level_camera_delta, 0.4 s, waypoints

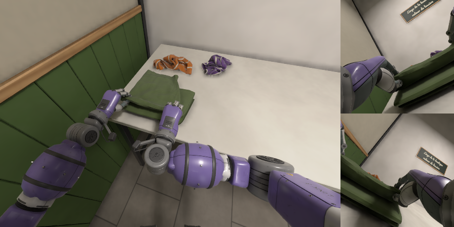R 10 418 338, 20 65 74, 22 -76 61, 2, tips 18 44 122, 26 62 126, 4 61 126, -12 55 122. L -189 418 405, 29 64 71, -18 76 -62, 0, tips 20 -44 122, 22 -62 127, 4 -56 126, -13 -51 122. Base. Head 0 52. Camera 1279, 0 79 62, 100 0 0

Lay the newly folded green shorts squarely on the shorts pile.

R495509486501500500498t503532480i493475489m501487493r500499500 L495509485500500500499t501468480i497530487m500513493r500500500 E500501
